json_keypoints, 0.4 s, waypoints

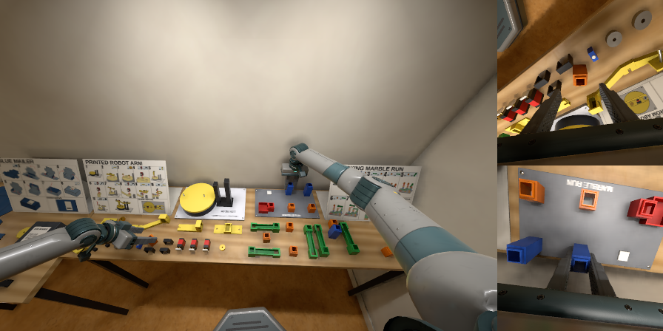R 724 -276 70, 0 0 -100, 10 100 0, 31. L 486 427 81, 36 -23 -91, 54 84 0, 77. Base. Camera 138 -3 814, 72 -5 -69, -6 -100 0
{"right": {"points": [724.2, -276.3, 190.3, 722.0, -301.2, 70.2, 726.9, -250.4, 70.4]}, "left": {"points": [443.0, 454.1, 189.9, 512.1, 467.8, 81.3, 459.3, 386.1, 81.0]}, "base": [0.0, 0.0, 0.000]}

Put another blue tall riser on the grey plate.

{"right": {"points": [724.8, -275.2, 184.6, 722.8, -296.3, 64.8, 726.7, -255.6, 64.5]}, "left": {"points": [442.8, 453.9, 190.0, 511.9, 467.6, 81.3, 459.1, 385.8, 81.0]}, "base": [-0.1, -0.1, 0.000]}
